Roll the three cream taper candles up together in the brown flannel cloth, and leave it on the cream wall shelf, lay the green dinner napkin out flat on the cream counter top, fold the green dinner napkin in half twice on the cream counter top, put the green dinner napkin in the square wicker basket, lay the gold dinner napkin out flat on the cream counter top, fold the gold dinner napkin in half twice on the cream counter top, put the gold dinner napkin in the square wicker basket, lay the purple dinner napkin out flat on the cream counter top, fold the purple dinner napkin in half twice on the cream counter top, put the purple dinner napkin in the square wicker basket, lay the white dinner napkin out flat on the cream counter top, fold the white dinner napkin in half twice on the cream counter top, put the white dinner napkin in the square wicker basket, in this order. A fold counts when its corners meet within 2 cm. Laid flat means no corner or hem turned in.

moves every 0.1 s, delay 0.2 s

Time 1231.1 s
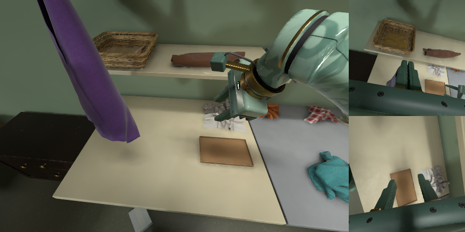C546 R526569319475588541510461591046e602554285 L451494322509561579599500488002e386500281 E506546

R494520493499498506500 L502536497493500501500
R494520494499498505500 L501535497494500501500
R494518495499498505500 L502532497494500500500
R495516495499498505500 L501528498494500500500
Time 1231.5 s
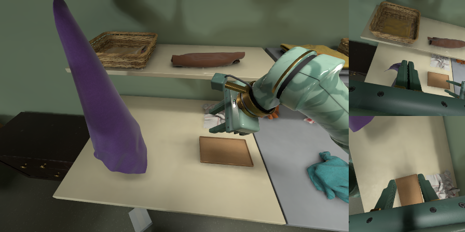C546 R524578317466586539511463592046e602567281 L452510321508569572599500489002e384505283 E506546

R496514495500498505500 L501524498495500501500
R496512496500498505500 L501519499496500501500
R497510497499498504500 L500515499497500500500
R497506498499499503500e498513493 L500511499497500500500
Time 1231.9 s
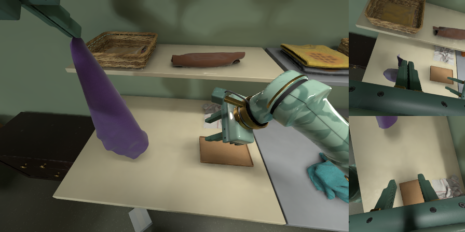C546 R522585315459583537511464593046e603576276 L452522320507574567599500489002e382509284 E506546

R498504498499499503500 L500508500
L500504500499501500500
R500500500
hold
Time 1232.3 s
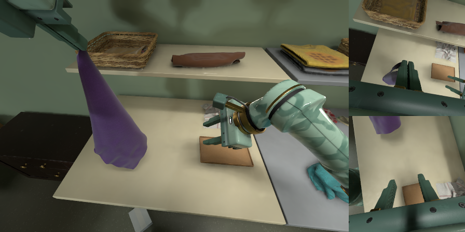C546 R521588314454582535511466593046e602582272 L452527320507576564599500489002e382511285 E506546

hold
hold
hold
hold
